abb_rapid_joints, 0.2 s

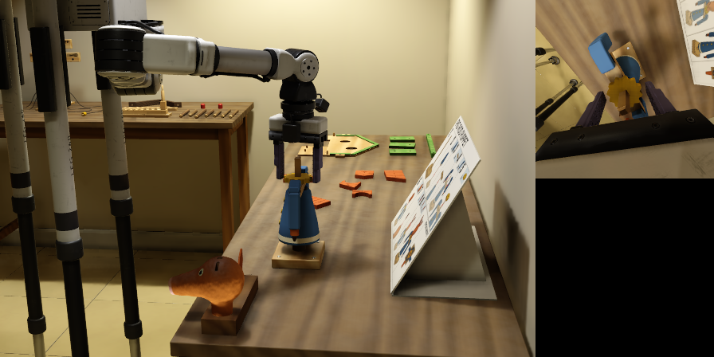R joints 79 102 -93 124 -81 81 -31, 617 -115 185, -1 0 -100, 97 -25 -1, 70. Torso joints 664. Base. Camera 845 -1643 594, -18 95 -26, 98 18 -2
MoveAbsJ [79.2,102.3,-92.6,124.5,-80.8,81.4,-31.5], vmax, fine, tool0;
g_MoveTo 69.7;
Set_torso [664.4];
Set_base [0.0,0.0,0.0];

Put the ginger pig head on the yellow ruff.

MoveAbsJ [79.7,103.9,-89.6,124.1,-77.8,83.0,-32.1], vmax, fine, tool0;
